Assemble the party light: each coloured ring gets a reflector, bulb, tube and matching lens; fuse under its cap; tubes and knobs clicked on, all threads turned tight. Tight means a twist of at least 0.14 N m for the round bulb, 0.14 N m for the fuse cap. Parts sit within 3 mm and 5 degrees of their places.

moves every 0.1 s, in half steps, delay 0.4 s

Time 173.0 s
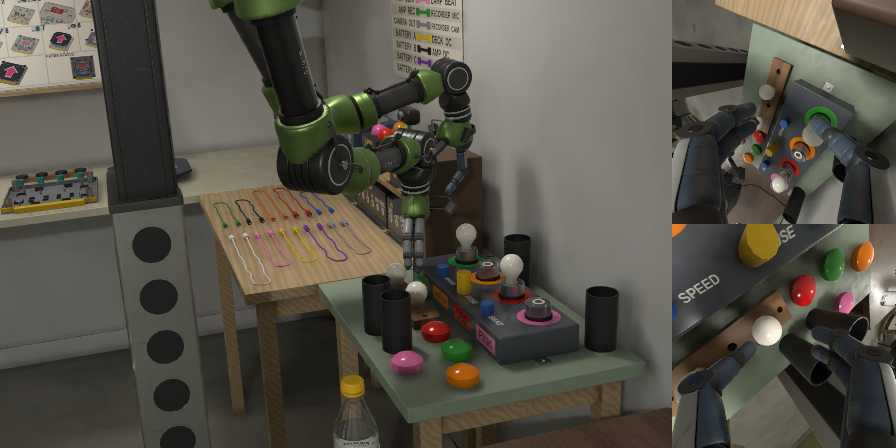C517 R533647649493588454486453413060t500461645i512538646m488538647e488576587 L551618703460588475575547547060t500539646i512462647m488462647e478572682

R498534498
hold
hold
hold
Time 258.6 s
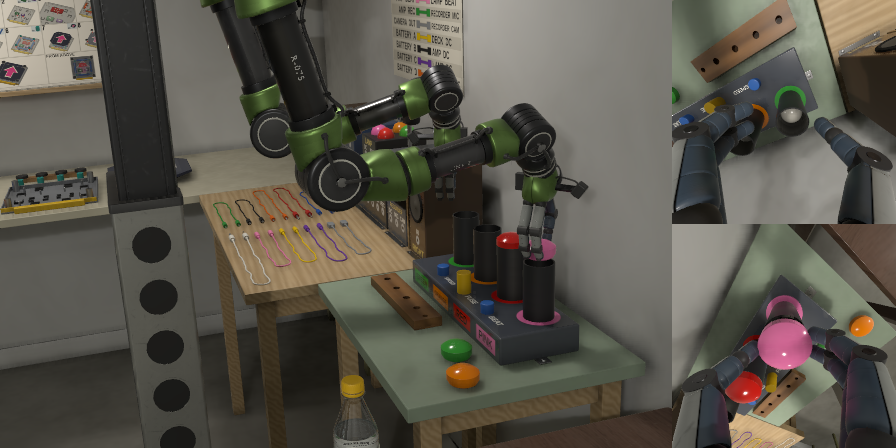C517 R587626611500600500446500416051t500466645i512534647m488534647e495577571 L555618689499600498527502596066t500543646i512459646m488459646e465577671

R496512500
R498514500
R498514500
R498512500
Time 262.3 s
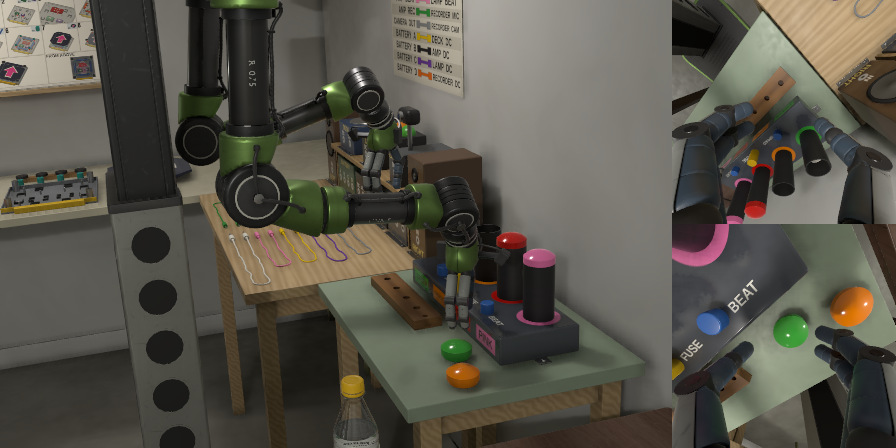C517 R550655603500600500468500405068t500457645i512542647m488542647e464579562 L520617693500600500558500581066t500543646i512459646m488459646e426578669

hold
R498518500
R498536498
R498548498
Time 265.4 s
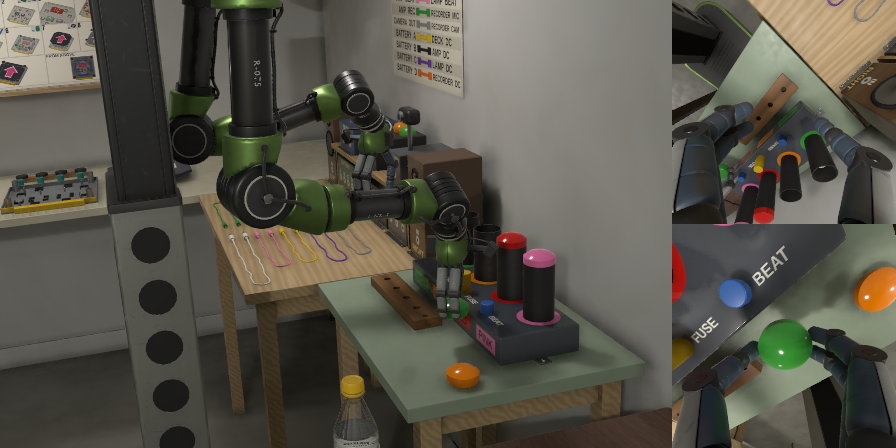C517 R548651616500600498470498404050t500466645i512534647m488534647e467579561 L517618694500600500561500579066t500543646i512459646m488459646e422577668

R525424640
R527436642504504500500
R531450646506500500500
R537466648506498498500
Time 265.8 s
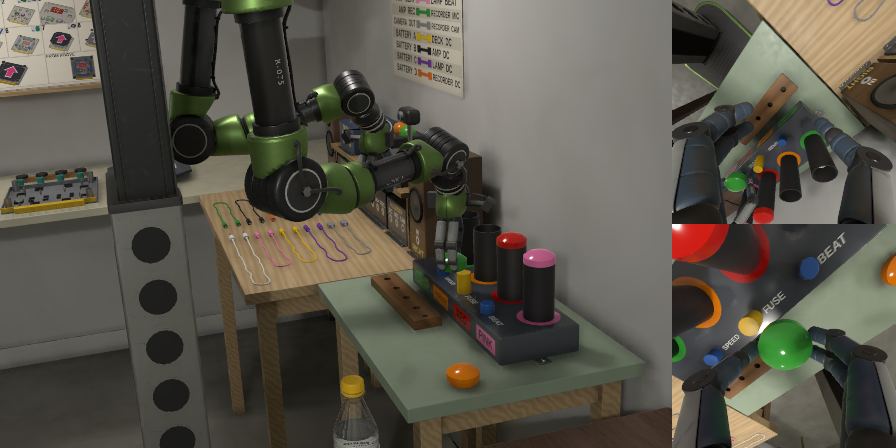C517 R550637639498600496466496406050t500466645i512534647m488534647e479579569 L517618694500600500561500579066t500543646i512459646m488459646e422577668

R541482647506496498500
R540496633504496498500
R534504608
R526508572504498498500
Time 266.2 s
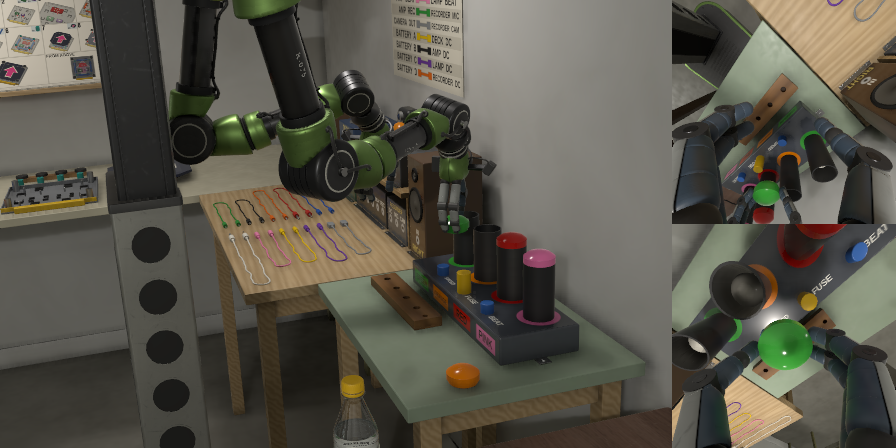C517 R555626663498600497463497407050t500466645i512534647m488534647e492576584 L517618694500600500561500579066t500543646i512459646m488459646e422577668

R513504537
hold
hold
hold
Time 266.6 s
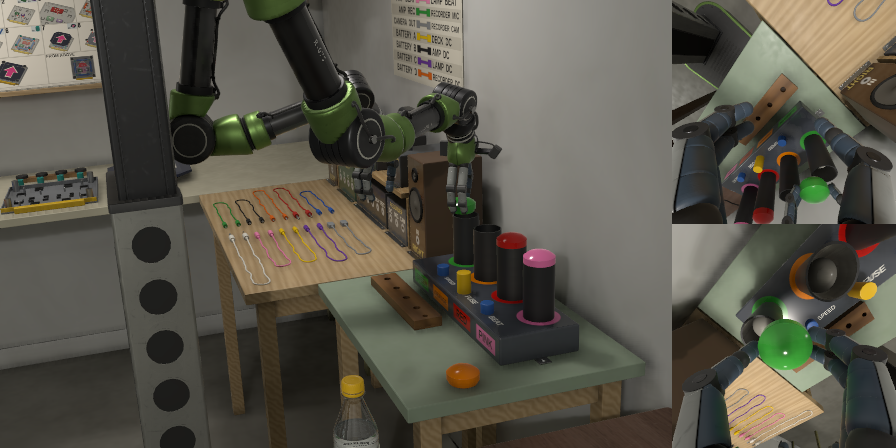C517 R562625686499600499465498406050t500466645i512534647m488534647e503567602 L517618694500600500561500579066t500543646i512459646m488459646e422577668

hold
R500500498
hold
hold
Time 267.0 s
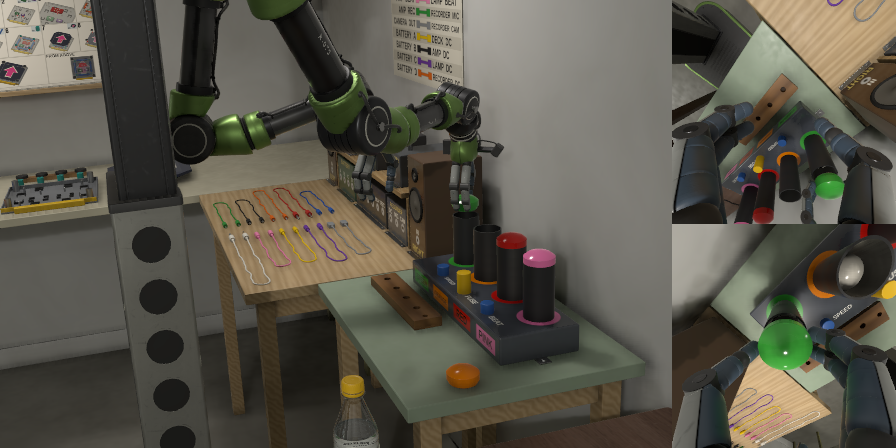C517 R564625691500600500465500406050t500466645i512534647m488534647e505564606 L517618694500600500561500579066t500543646i512459646m488459646e422577668

hold
hold
hold
hold
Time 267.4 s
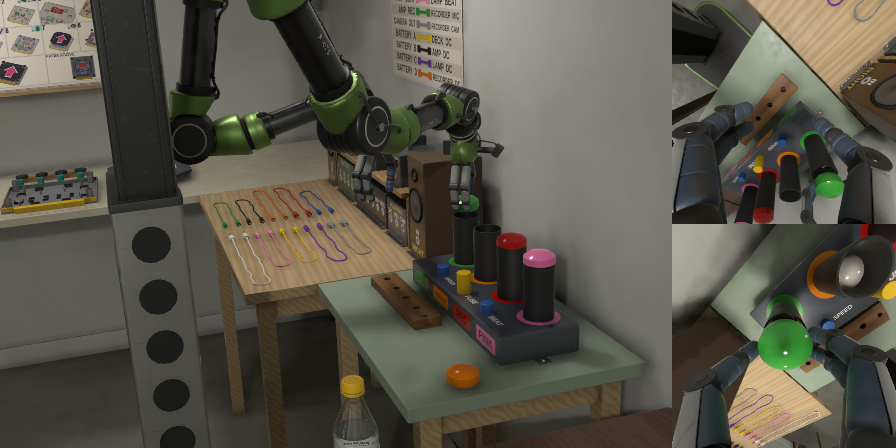C517 R564626691500600500465500406050t500466645i512534647m488534647e505564606 L517618694500600500561500579066t500543646i512459646m488459646e422577668

R498500498
R500502498
R500506498
R500506498
R500508498
R498510496
R498512496
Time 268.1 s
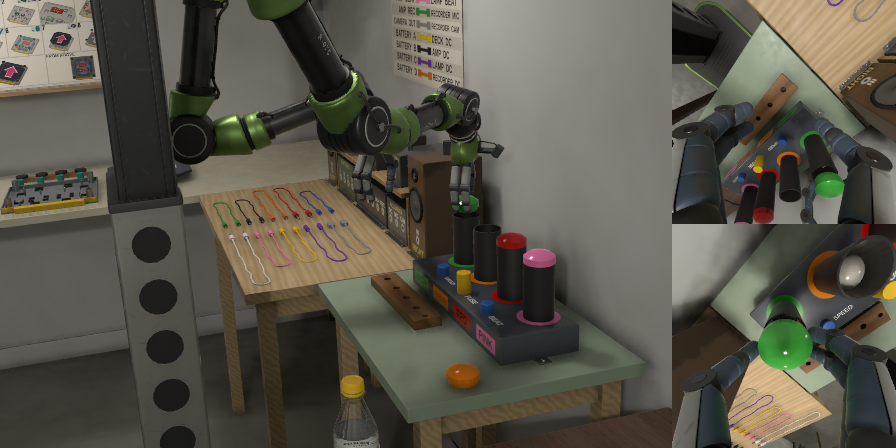C517 R564626691500600500465500406050t500466645i512534647m488534647e505564606 L517618694500600500561500579066t500543646i512459646m488459646e422577668

R498512496
R498512498
R498512498
R498510498
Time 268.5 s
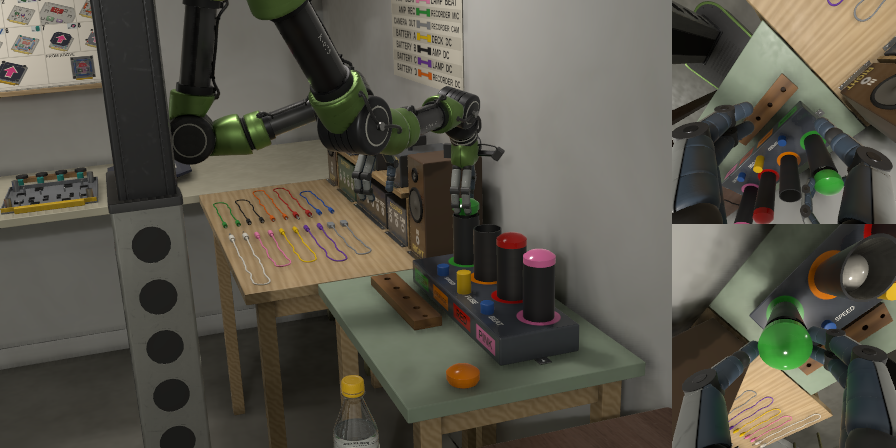C517 R564628691500600500465500406050t500466645i512534647m488534647e506564606 L517618694500600500561500579066t500543646i512459646m488459646e422577668

hold
hold
hold
hold
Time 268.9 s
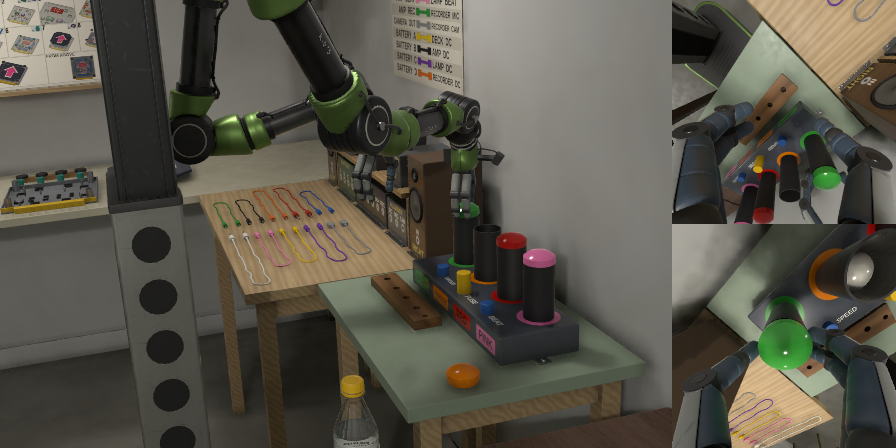C517 R564630691500600500465500406050t500466645i512534647m488534647e506564606 L517618694500600500561500579066t500543646i512459646m488459646e422577668

hold
hold
R500498496
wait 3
Rt500508499i500492498m500493499
Rt500503500i500497500m500497500
Rt500499500i500501500m500501500
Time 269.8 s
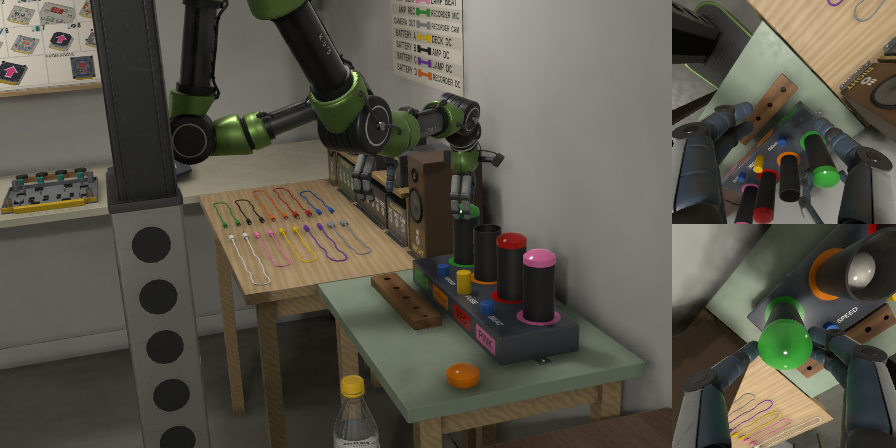C517 R564631691500600500465500406050t500466645i512534647m488534646e506564606 L517618694500600500561500579066t500543646i512459646m488459646e422577668

Rt500498500i500502500m500502500
R498500498t500497500i500503500m500503500
Rt500496500i500504500m500504500
Rt500494500i500506500m500506500
hold
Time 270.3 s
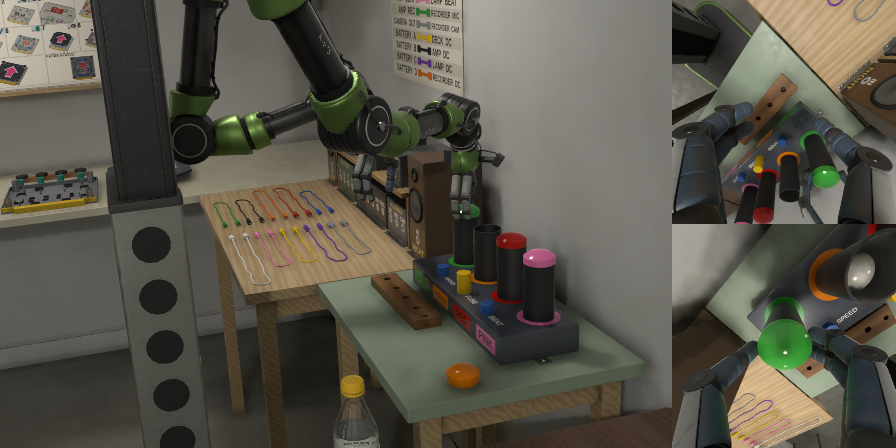C517 R564631691500600500465500406052t500465645i512534647m488534647e506564606 L517618694500600500561500579066t500543646i512459646m488459646e422577668

hold
Rt500498500
R498494498
R498474498
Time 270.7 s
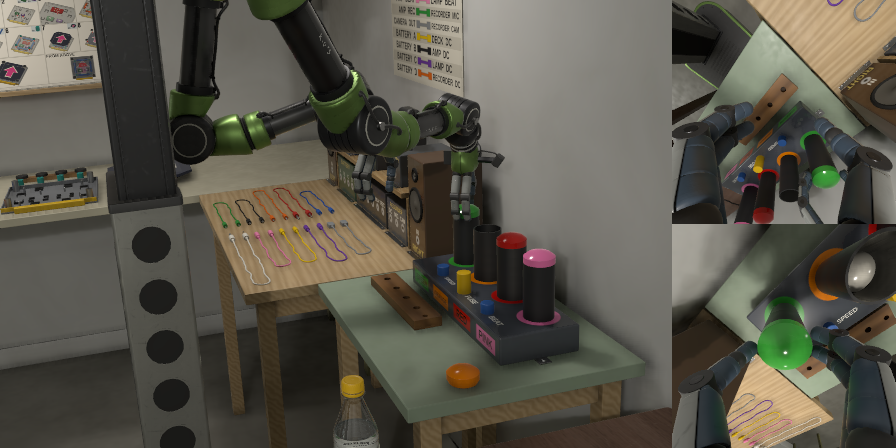C517 R564631691500600500465500406060t500461645i512538647m488538647e506564606 L517618694500600500561500579066t500543646i512459646m488459646e422577668

R498452496
R497442484
R493446464500498500500
R486464429502494500500
R480480397504492500500
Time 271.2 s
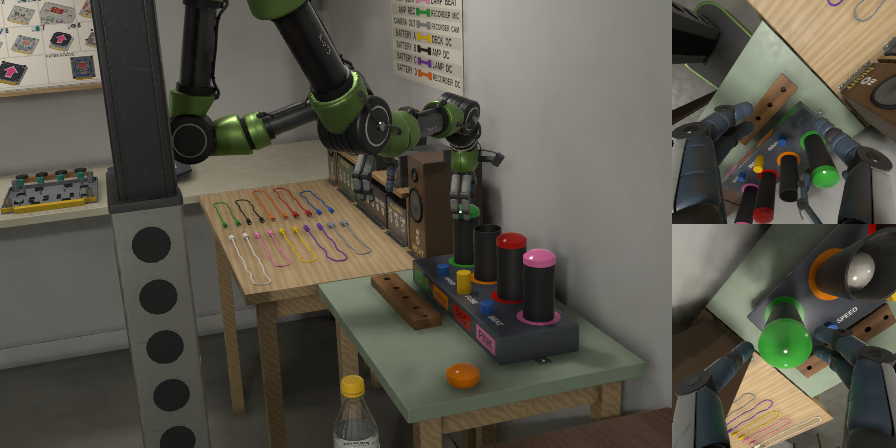C517 R564630691500600500465500406067t500457645i512541647m488541647e505564606 L517618694500600500561500579066t500543646i512459646m488459646e422577668

R476500369504490500500
R475514358504488498500
R475528354502488500500
R477538353500490500500
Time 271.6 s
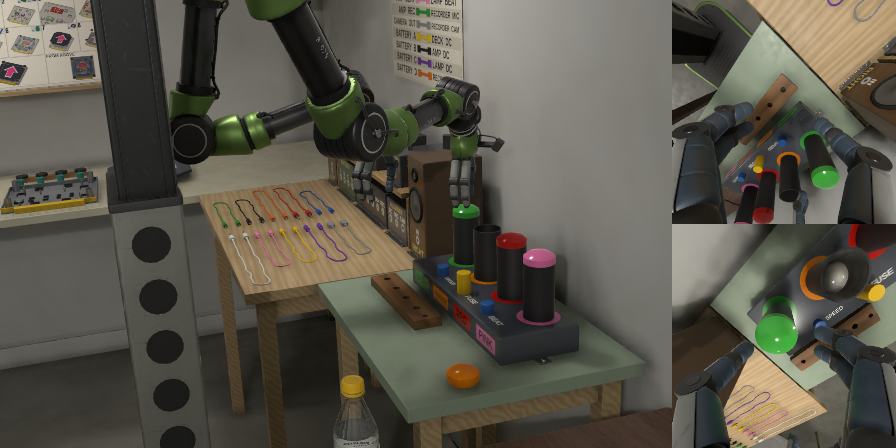C517 R564621686500600501466501406067t500457645i512541647m488541647e503567601 L517618694500600500561500579066t500543646i512459646m488459646e422577668

R477548357498492500500
R477554359498492500500
R477560363498492500500
R479562363496492500500
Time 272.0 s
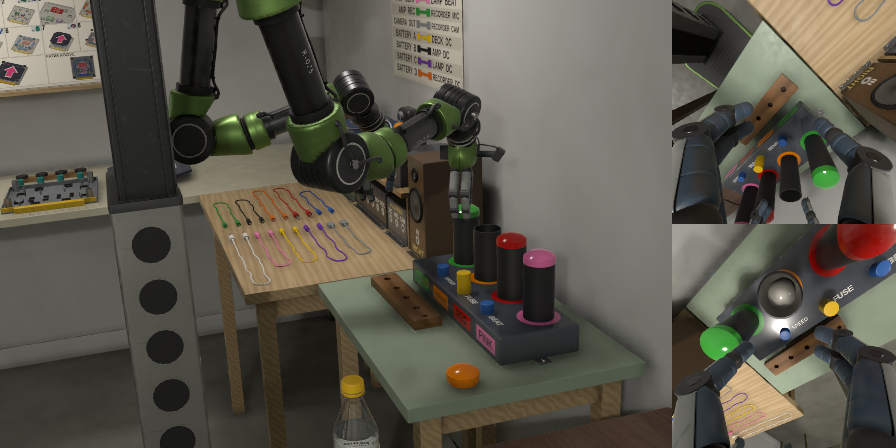C517 R560623664501600504473504404067t500457645i512541647m488541647e493576584 L517618694500600500561500579066t500543646i512459646m488459646e422577668

R479564363496492500500
R479562363496492500500
R477562363496492500500
R477562363498492500500
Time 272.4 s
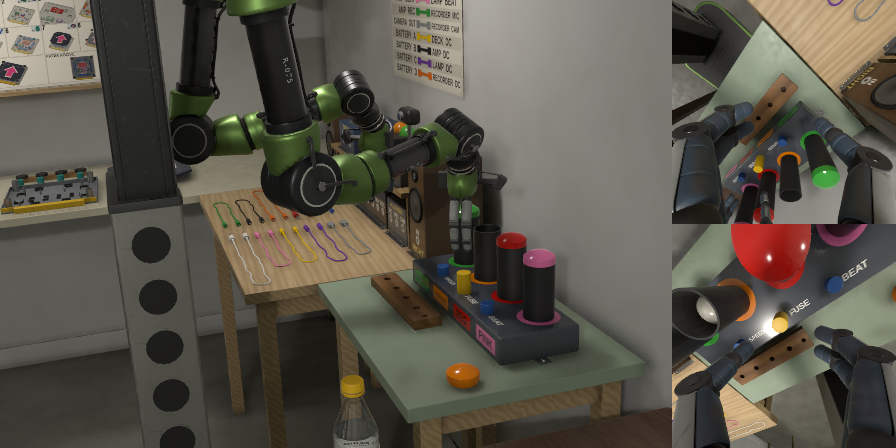C517 R556631640501600503477503403067t500457645i512541647m488541647e482579570 L517618694500600500561500579066t500543646i512459646m488459646e422577668

R477562363498492500500
R477560363498492500500
R478558365496492500500
R478556371496492500500
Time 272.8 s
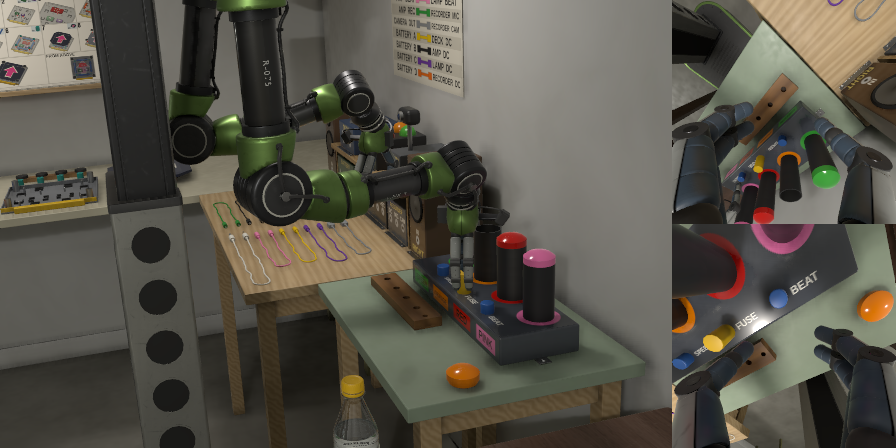C517 R553642617501600502482502402067t500457645i512541647m488541647e471580563 L517618694500600500561500579066t500543646i512459646m488459646e422577668

R481548389
R485538413498496500500
R490524447
hold
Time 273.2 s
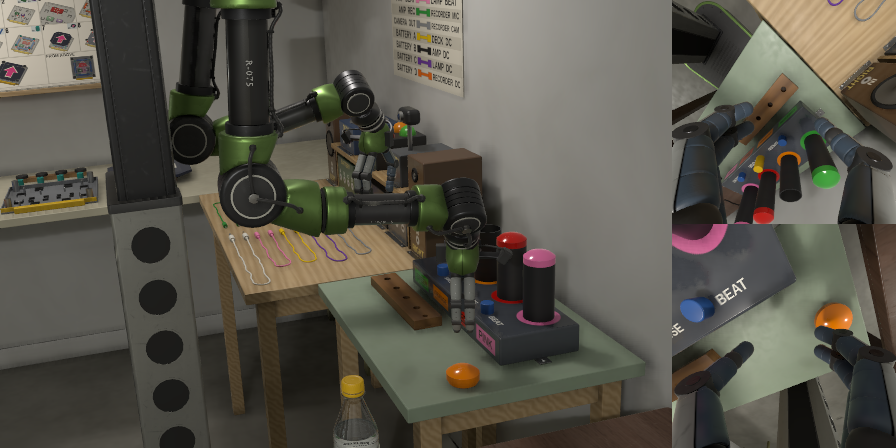C517 R550652594500600502486502401067t500457645i512541647m488541647e464579563 L517618694500600500561500579066t500543646i512459646m488459646e422577668

hold
R498500496
R498498498498500500500
hold
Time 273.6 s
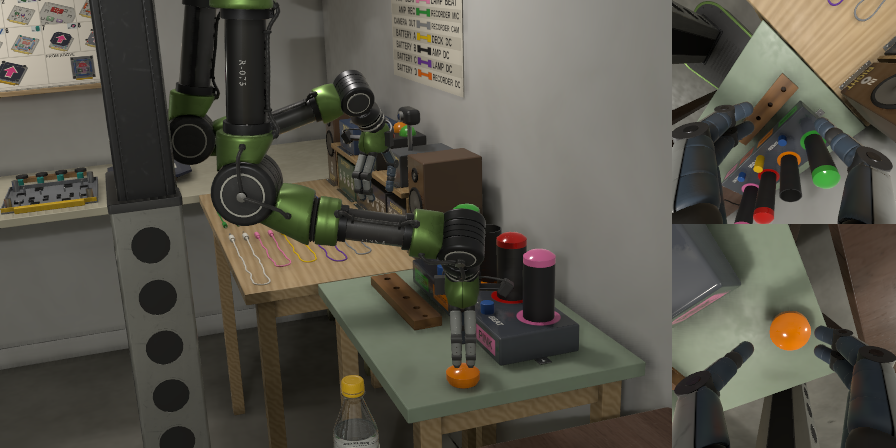C517 R547660578500600501489501401067t500457645i512541647m488541647e463579566 L517618694500600500561500579066t500543646i512459646m488459646e422577668

hold
R498518498
R498538498
R498550498
R498548500
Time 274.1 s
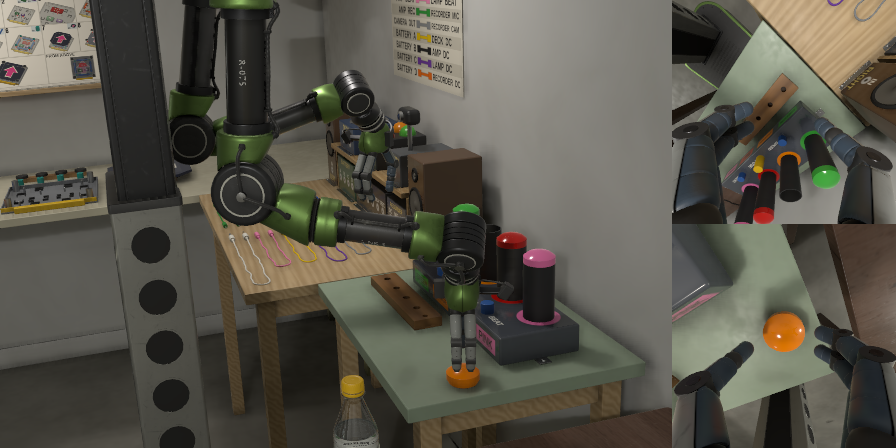C517 R547660577500600500489500401067t500457645i512541647m488541647e463579566 L517618694500600500561500579066t500543646i512459646m488459646e422577668

R500534500
hold
hold
hold
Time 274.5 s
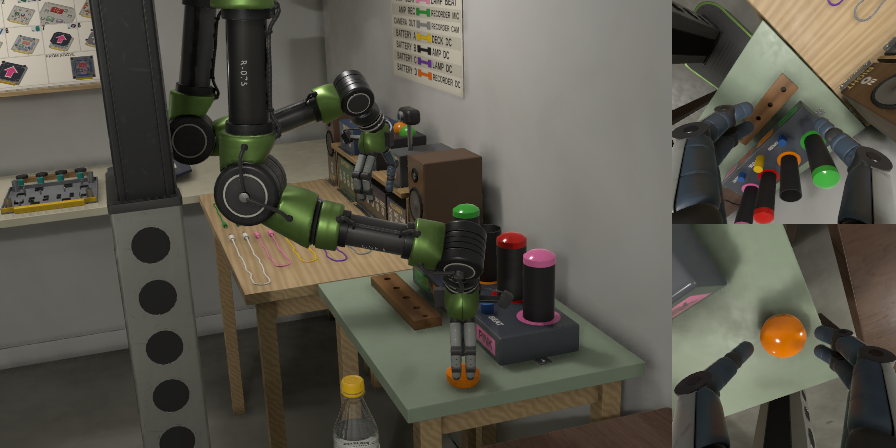C517 R547665577500600500490500401067t500457645i512541647m488541647e464579566 L517618694500600500561500579066t500543646i512459646m488459646e422577668

hold
hold
hold
hold
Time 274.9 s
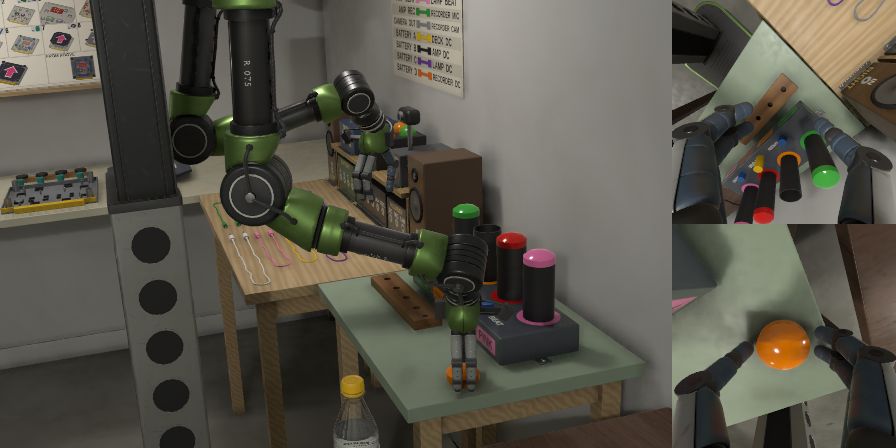C517 R547669577500600500489500401067t500457645i512541647m488541647e466579565 L517618694500600500561500579066t500543646i512459646m488459646e422577668

R498500502
hold
hold
R498498500
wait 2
Rt500505500i500495500m500495500
hold
Rt500505500i500495500m500495500
Rt500505500i500495500m500495500
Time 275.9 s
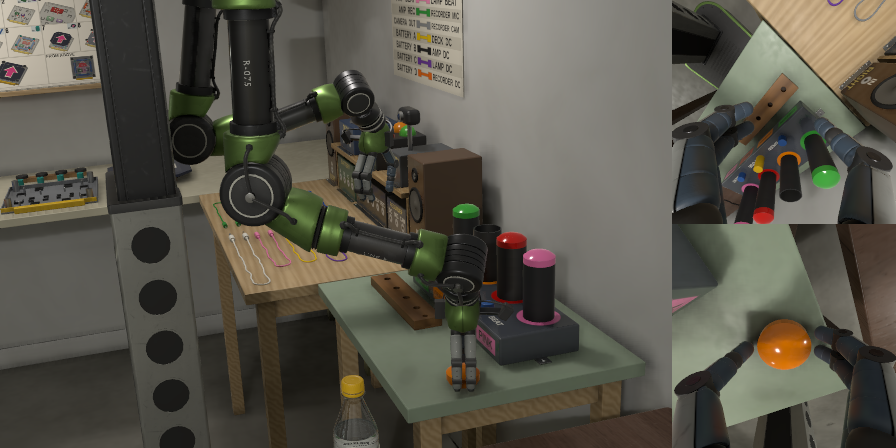C517 R547669577500600500489500401067t500457645i512541647m488541647e466579565 L517618694500600500561500579066t500543646i512459646m488459646e422577668

Rt500505500i500495500m500495500
Rt500505500i500495500m500495500
Rt500501500i500499500m500499500
Rt500504499i500497499m500497499
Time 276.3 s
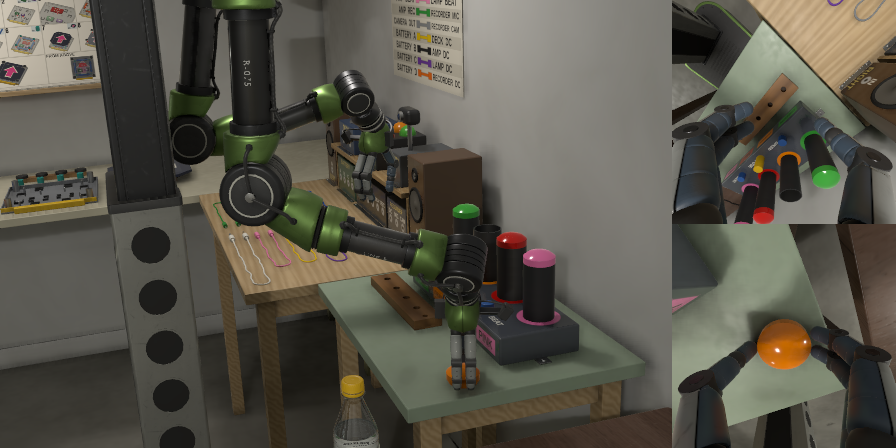C517 R547669577500600500489500401057t500462645i512537647m488537647e466579565 L517618694500600500561500579066t500543646i512459646m488459646e422577668

Rt500509499i500494499m500494499
Rt500512498i500491499m500491499
R498486504i500492499m500491499
R501466516t500511498i500490498m500490498
R505442542
R512426575498500500500
R514420605498502500500
R518420625
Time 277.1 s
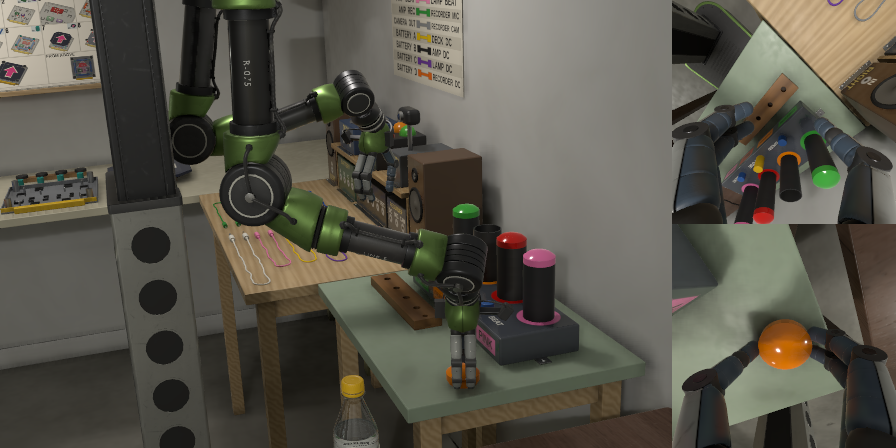C517 R547669577500600500489500401051t500466645i512534647m488534647e466579565 L517618694500600500561500579066t500543646i512459646m488459646e422577668

R518420635
R519420637502502498500
R519420637
R521420637504502500500
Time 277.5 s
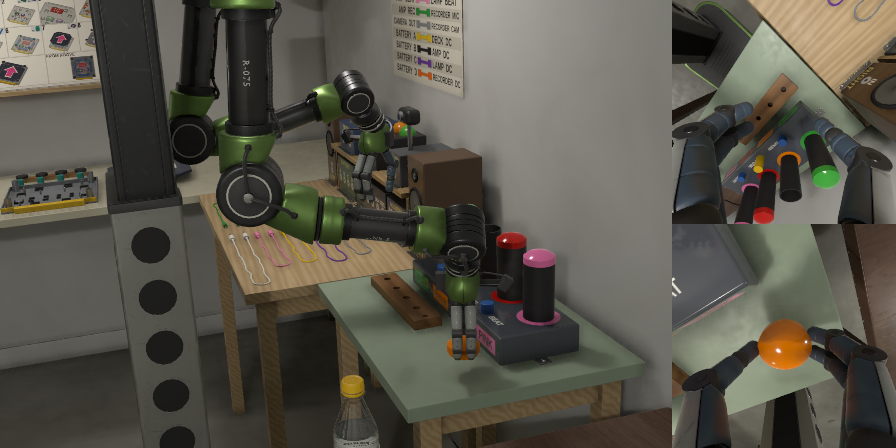C517 R549658587500600499489499401050t500466645i512533646m488534646e464579564 L517618694500600500561500579066t500543646i512459646m488459646e422577668

R523420637
R529420636
R537424636502498500500
R545430635
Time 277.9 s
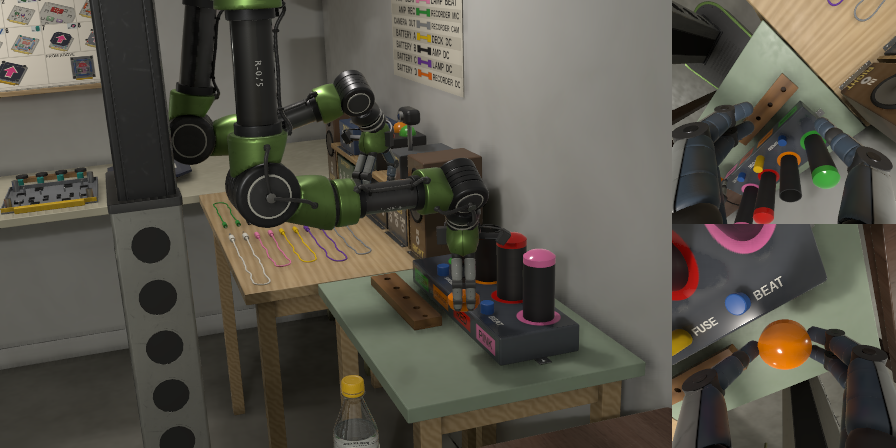C517 R552645610501600498488498401050t500466645i512533646m488534646e469579563 L517618694500600500561500579066t500543646i512459646m488459646e422577668

R553444636502496500500
R559460636502494500500
R558478622502494500500
R550494598502494500500
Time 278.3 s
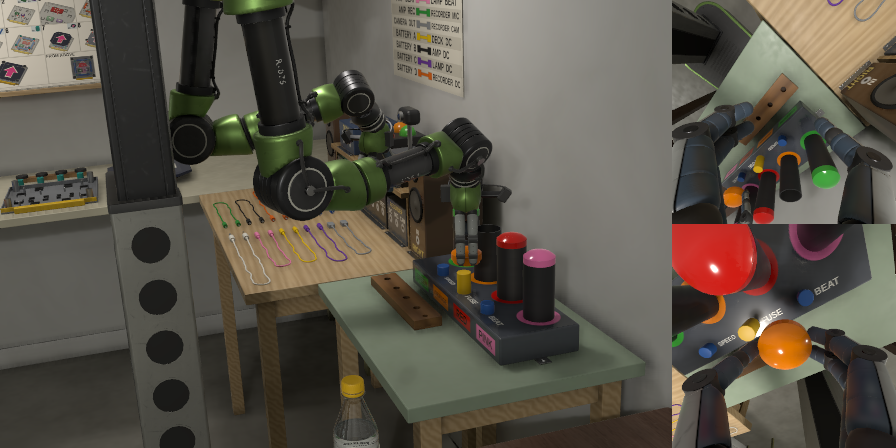C517 R557632633500600499488499401050t500466645i512533646m488534646e482579570 L517618694500600500561500579066t500543646i512459646m488459646e422577668

R535504567
L498498498
hold
hold
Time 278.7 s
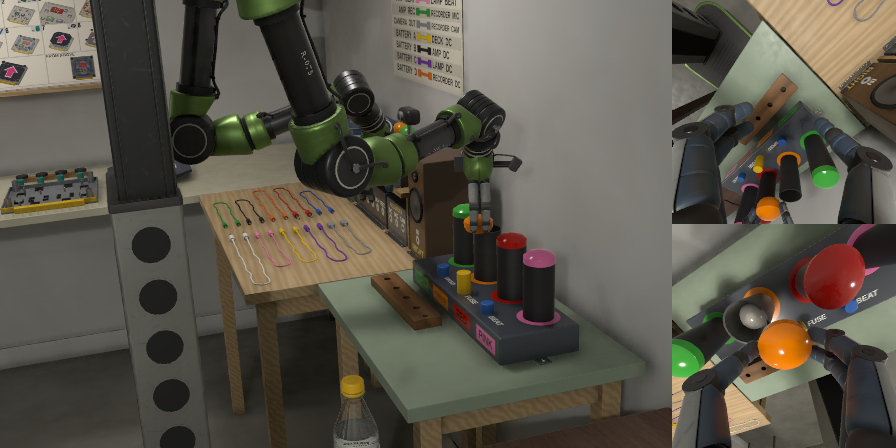C517 R567625656500600499491499400050t500466645i512533646m488534646e498574584 L517618694500600500561500579066t500543646i512459646m488459646e422577668

hold
hold
hold
hold
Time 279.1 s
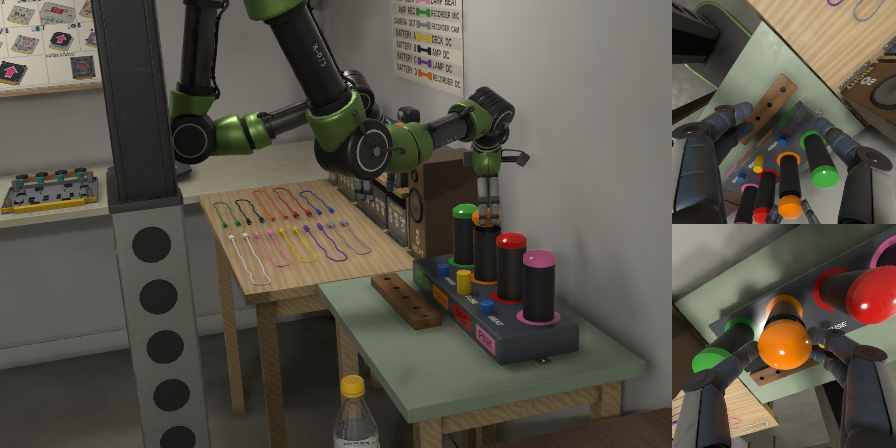C517 R572626664500600499492499400050t500466645i512533646m488534646e504571591 L517618694500600500561500579066t500543646i512459646m488459646e422577668

hold
hold
hold
hold
R500502500
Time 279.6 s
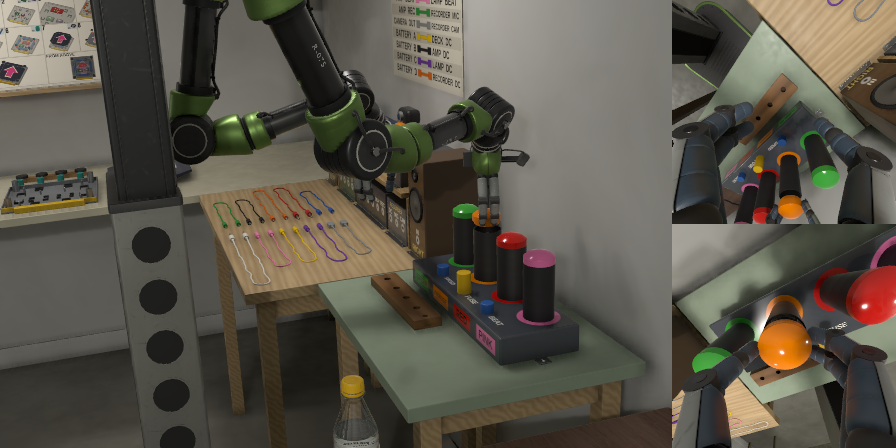C517 R572626664500600500492500400050t500466645i512533646m488534646e504571591 L517618694500600500561500579066t500543646i512459646m488459646e422577668

R500504500
R500506500
R500506498
R498508498
R498510498
R498512498
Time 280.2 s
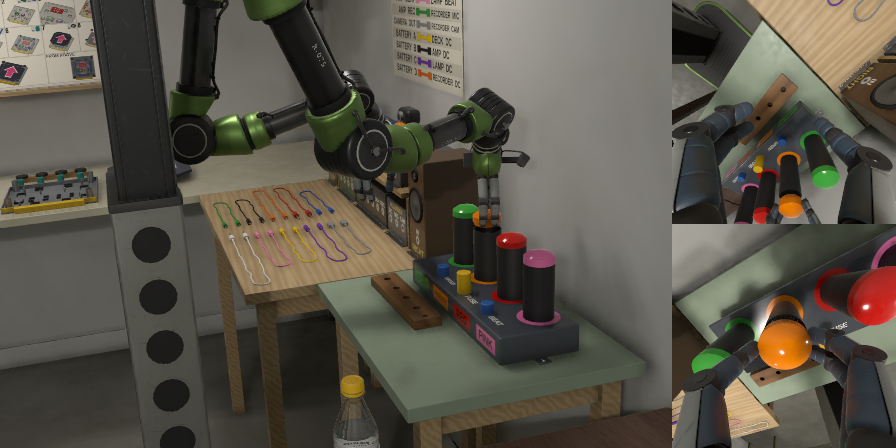C517 R572626664500600500492500400050t500466645i512533646m488534646e504571591 L517618694500600500561500579066t500543646i512459646m488459646e422577668

R498514498
R498512498
R498512498
R498510498
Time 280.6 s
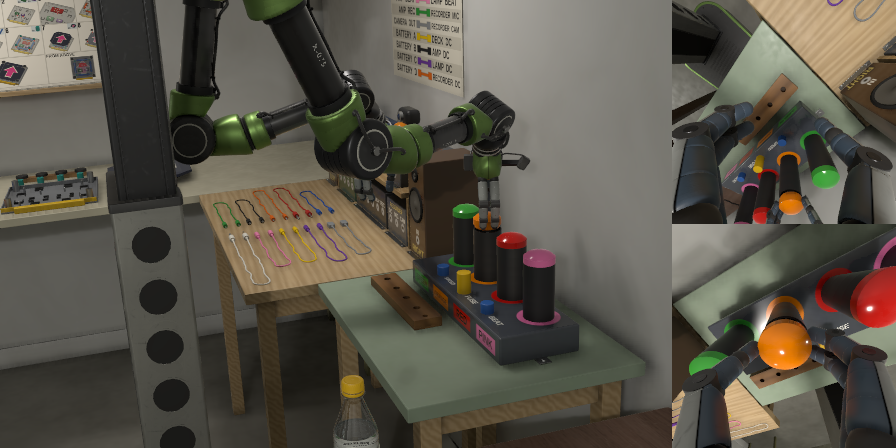C517 R572628664500600500492500400050t500466645i512533646m488534646e504571591 L517618694500600500561500579066t500543646i512459646m488459646e422577668

hold
hold
Rt500509498i500493499m500492499
Rt500503500i500497500m500497500
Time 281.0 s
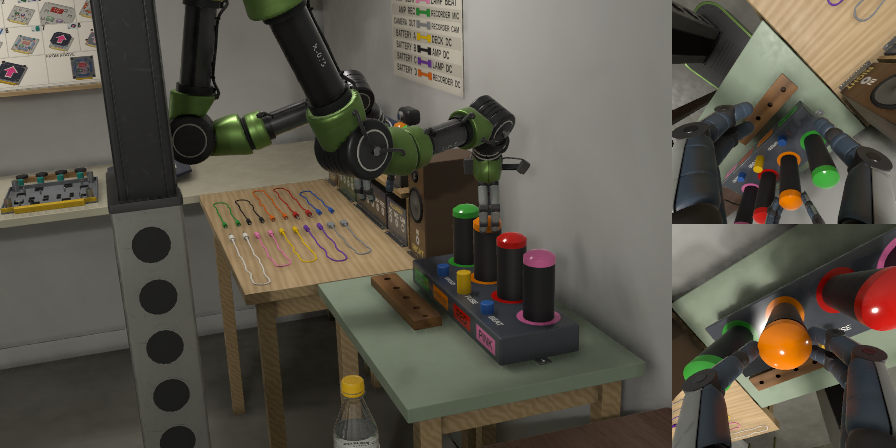C517 R572630664500600500492500400050t500466645i512533646m488534646e504571591 L517618694500600500561500579066t500543646i512459646m488459646e422577668

Rt500499500i500501500m500501500
Rt500498500i500502500m500502500
Rt500497500i500503500m500503500
Rt500496500i500504500m500504500
Rt500489500i500511500m500511500
Rt500488500i500512500m500511500
Rt500491500
hold
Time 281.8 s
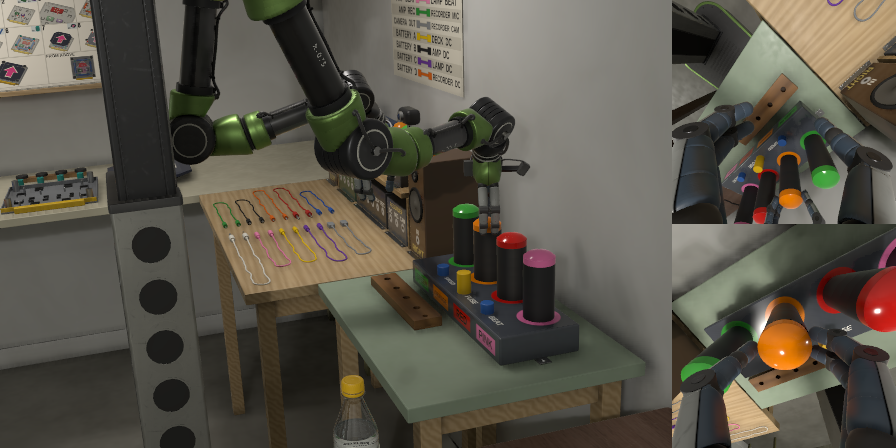C517 R572631664500600500492500400055t500463645i512535647m488536646e504571591 L517618694500600500561500579066t500543646i512459646m488459646e422577668

Rm500502500
hold
R498496498
R498478498
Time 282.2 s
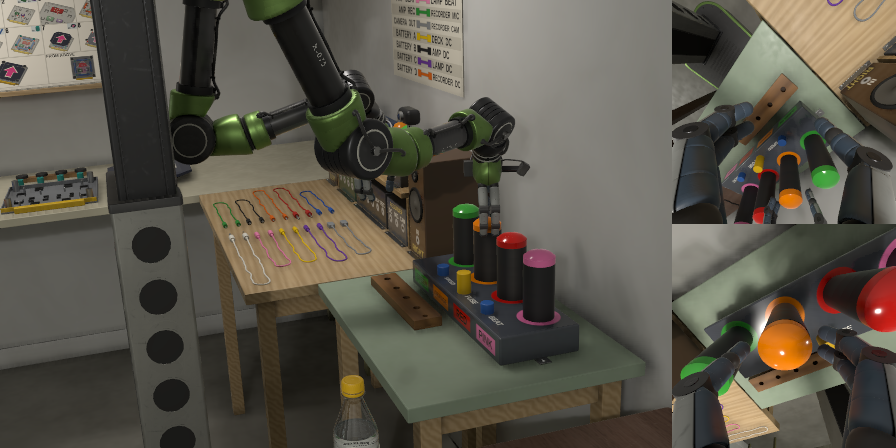C517 R572631664500600500492500400077t500452645i512546647m488546647e504571591 L517618694500600500561500579066t500543646i512459646m488459646e422577668

R498456498
R493444490
R488446477
R474462446500498500500
R459476413
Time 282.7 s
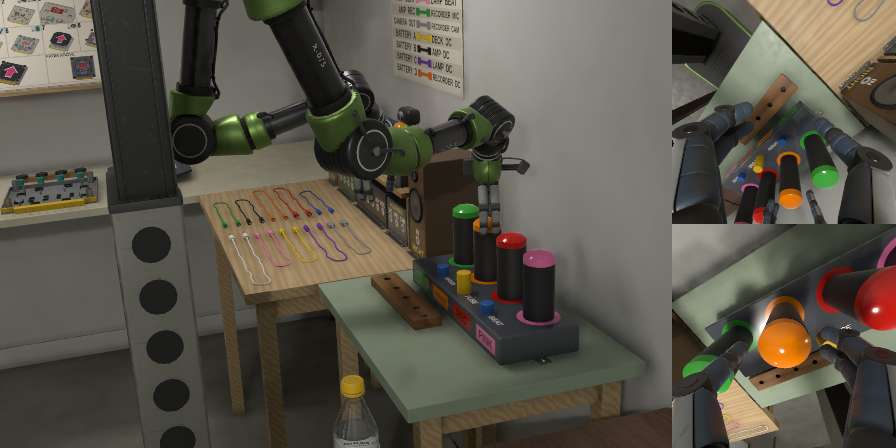C517 R572629664500600500492500400080t500451645i512548647m488548647e504571591 L517618694500600500561500579066t500543646i512459646m488459646e422577668

R447490388500496502500
R440496374
R440502366498496500500
R437504364498496500500
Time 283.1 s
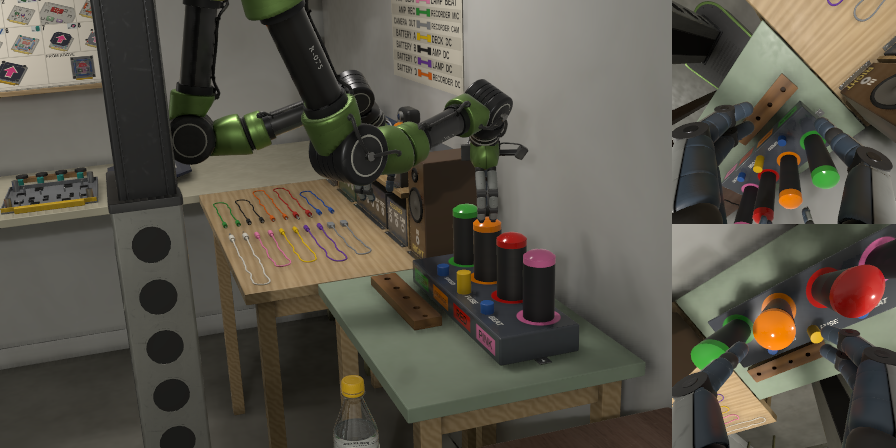C517 R569621659501600500493500400080t500451645i512548647m488548647e502572588 L517618694500600500561500579066t500543646i512459646m488459646e422577668

R438506366
R438508366498496502500
R438508368
R440508374498496500500
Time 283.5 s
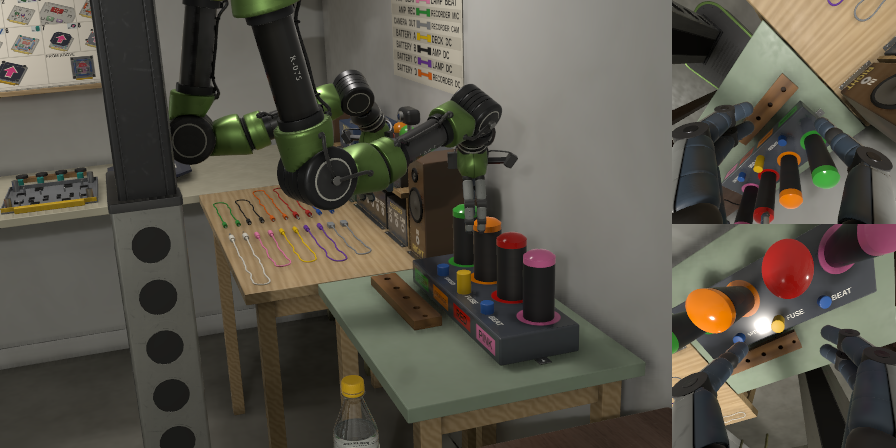C517 R560620638500600500495500400080t500451645i512548647m488548647e489578575 L517618694500600500561500579066t500543646i512459646m488459646e422577668

R448508392
R459506417500498500500
R474504448
hold
